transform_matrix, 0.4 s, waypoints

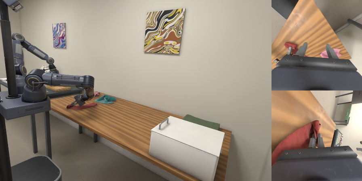R 411 -49 34, -41 71 -57, -29 49 82, 6. L 421 262 212, 18 -18 -97, 70 71 0, 66. Base. Camera -351 -1351 550, 79 57 -23, 60 -80 8
right matrix: -0.866 -0.290 -0.408 0.411 -0.501 0.495 0.710 -0.049 -0.004 0.820 -0.573 0.034; gripper: 0.006
left matrix: -0.685 0.705 0.184 0.421 0.681 0.709 -0.180 0.262 -0.257 0.002 -0.966 0.212; gripper: 0.066
base: 0.000 0.000 0.000

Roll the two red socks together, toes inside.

right matrix: -0.866 -0.289 -0.408 0.410 -0.500 0.496 0.710 -0.048 -0.003 0.819 -0.574 0.036; gripper: 0.020
left matrix: -0.686 0.703 0.184 0.421 0.680 0.711 -0.179 0.262 -0.257 0.002 -0.966 0.212
